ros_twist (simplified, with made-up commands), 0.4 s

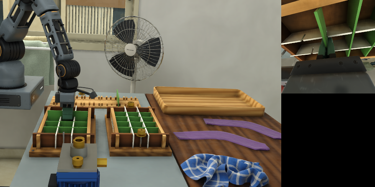R 357 -241 72, 0 0 -100, 6 -100 0, 3. Base. Camera 534 -1605 563, 8 96 -27, 100 -6 7

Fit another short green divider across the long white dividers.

twist: {linear: {x: 0.000, y: 0.000, z: -0.022}, angular: {x: 0.00, y: 0.00, z: 0.00}}
gripper: {position: 0.000}
cmd_vel: {linear: {x: 0.000, y: 0.000}, angular: {z: 0.000}}
